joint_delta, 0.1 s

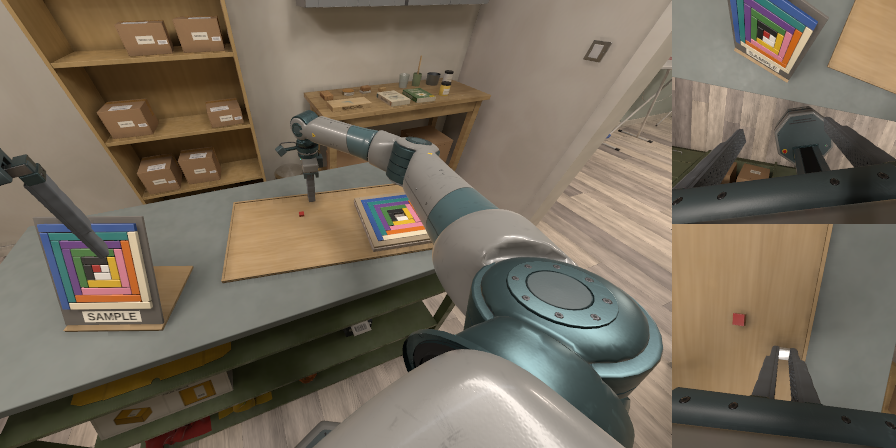R joints 75 43 -72 62 -103 91 -45, 730 -445 885, 0 0 -100, 88 -47 0, 16. L joints 115 33 -86 112 -64 98 -99, 494 124 1183, 0 0 -100, 0 -100 0, 128. Torso joints 710. Base. Head -40 44. Camera 120 -54 1439, 55 -46 -70, -64 -77 0

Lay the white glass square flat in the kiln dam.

R522518505530510530511484 L500500500501500500500500
